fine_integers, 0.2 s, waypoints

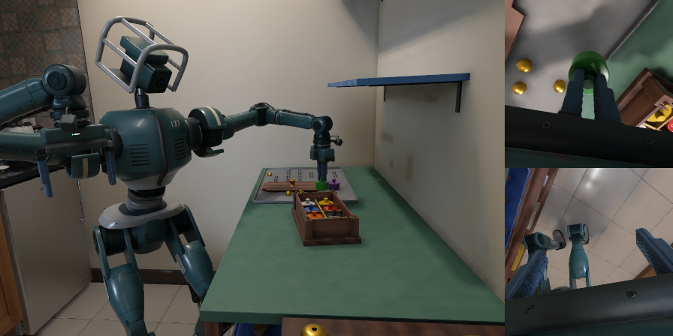R 372 -273 270, 0 0 -100, 0 -100 0, 110. L 255 592 98, -1 1 -100, 94 -35 -1, 14. Base. Camera 1141 -403 443, -78 58 -22, 60 79 -5
37157,-27258,26981,-31413,11,2,11000,25482,59240,9800,-25756,-17815,80,1362,0,0,0

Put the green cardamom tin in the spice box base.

37154,-27246,26996,-31411,9,1,11000,33149,52863,14035,-26039,-17562,-32,972,-32,31,-6
